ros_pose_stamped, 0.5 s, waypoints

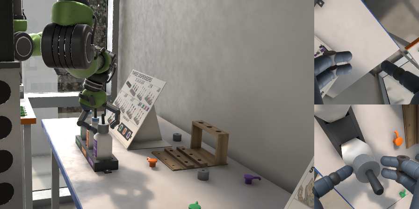R 229 -107 124, 28 -21 -94, 74 -57 35, 44, tips 0 -31 129, 12 30 130, -12 31 131. L 367 385 243, 0 0 -100, -34 94 0, 45, tips 0 32 130, 12 -31 131, -12 -31 131. Base. Camera -479 -1051 464, 69 69 -20, 71 -70 5
right_pose: {position: {x: 0.2293, y: -0.1069, z: 0.1240}, orientation: {x: 0.884, y: 0.433, z: 0.080, w: 0.157}}
right_gripper: {position: 0.0438}
right_thumb: {thumb_x: 0.0000, thumb_y: -0.0307, thumb_z: 0.1286}
right_index: {index_x: 0.0115, index_y: 0.0297, index_z: 0.1300}
right_middle: {middle_x: -0.0115, middle_y: 0.0306, middle_z: 0.1305}
left_pose: {position: {x: 0.3668, y: 0.3851, z: 0.2426}, orientation: {x: 0.173, y: -0.985, z: 0.001, w: 0.002}}
left_gripper: {position: 0.0454}
left_thumb: {thumb_x: 0.0000, thumb_y: 0.0317, thumb_z: 0.1295}
left_index: {index_x: 0.0115, index_y: -0.0308, index_z: 0.1308}
left_middle: {middle_x: -0.0115, middle_y: -0.0308, middle_z: 0.1308}
base: {forward: 0.0000, left: 0.0000, turn_left: 0.000}

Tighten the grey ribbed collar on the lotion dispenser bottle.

right_pose: {position: {x: 0.2307, y: -0.1026, z: 0.1240}, orientation: {x: 0.464, y: 0.868, z: 0.156, w: 0.080}}
right_gripper: {position: 0.0478}
right_thumb: {thumb_x: 0.0000, thumb_y: -0.0329, thumb_z: 0.1292}
right_index: {index_x: 0.0115, index_y: 0.0316, index_z: 0.1297}
right_middle: {middle_x: -0.0115, middle_y: 0.0317, middle_z: 0.1310}
left_pose: {position: {x: 0.3672, y: 0.3845, z: 0.2428}, orientation: {x: 0.173, y: -0.985, z: 0.001, w: 0.001}}
left_gripper: {position: 0.0452}
left_thumb: {thumb_x: 0.0000, thumb_y: 0.0319, thumb_z: 0.1291}
left_index: {index_x: 0.0115, index_y: -0.0308, index_z: 0.1301}
left_middle: {middle_x: -0.0115, middle_y: -0.0308, middle_z: 0.1301}
base: {forward: -0.0001, left: 0.0004, turn_left: 0.000}
